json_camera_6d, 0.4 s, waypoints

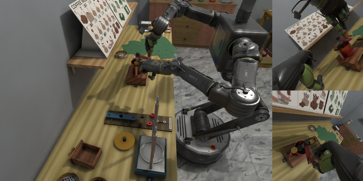R 86 -252 1047, 1 76 65, -31 -62 72, 19, tips 16 29 124, 24 64 125, 6 63 125, -10 43 56, -22 42 51. L 47 -97 931, -40 46 80, 70 71 -5, 33, tips 15 -14 108, 16 -79 110, 6 -44 74, -10 -40 66, -22 -39 60. Base. Camera 760, 0 -75 -66
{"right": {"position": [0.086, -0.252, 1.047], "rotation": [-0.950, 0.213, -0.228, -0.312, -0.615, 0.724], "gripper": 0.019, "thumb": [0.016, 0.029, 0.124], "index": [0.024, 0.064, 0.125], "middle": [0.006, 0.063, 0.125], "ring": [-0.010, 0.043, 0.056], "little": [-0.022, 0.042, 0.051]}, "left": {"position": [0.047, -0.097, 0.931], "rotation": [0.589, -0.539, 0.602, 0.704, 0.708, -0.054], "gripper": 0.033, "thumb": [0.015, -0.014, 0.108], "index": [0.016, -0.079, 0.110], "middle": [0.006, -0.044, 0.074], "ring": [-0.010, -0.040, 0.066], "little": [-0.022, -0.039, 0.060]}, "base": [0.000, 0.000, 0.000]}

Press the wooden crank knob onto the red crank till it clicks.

{"right": {"position": [0.086, -0.245, 1.053], "rotation": [-0.950, 0.214, -0.228, -0.312, -0.615, 0.724], "gripper": 0.005, "thumb": [0.018, 0.046, 0.119], "index": [0.023, 0.055, 0.123], "middle": [0.006, 0.056, 0.122], "ring": [-0.010, 0.043, 0.056], "little": [-0.021, 0.042, 0.051]}, "left": {"position": [0.047, -0.097, 0.932], "rotation": [0.589, -0.539, 0.602, 0.704, 0.708, -0.054], "gripper": 0.032, "thumb": [0.015, -0.014, 0.108], "index": [0.016, -0.079, 0.110], "middle": [0.006, -0.044, 0.074], "ring": [-0.010, -0.041, 0.065], "little": [-0.021, -0.040, 0.060]}, "base": [0.000, 0.000, 0.000]}
